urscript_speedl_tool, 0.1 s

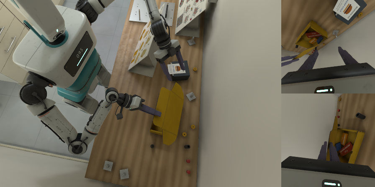R 60 804 173, 84 48 -25, -46 88 13, 12. L 166 769 390, 41 77 -50, 77 0 64, 88. Base. Camera 1815, -3 94 34, 100 4 0

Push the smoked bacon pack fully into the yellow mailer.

speedl(in_tool([-0.001, -0.060, 0.074, -0.66, -0.08, 0.04]), a=5) # right
rq_move(231) # right
speedl(in_tool([0.017, -0.031, 0.012, 0.00, 0.00, 0.00]), a=5) # left
rq_move(79) # left
set_base([0.000, 0.000, 0.00])
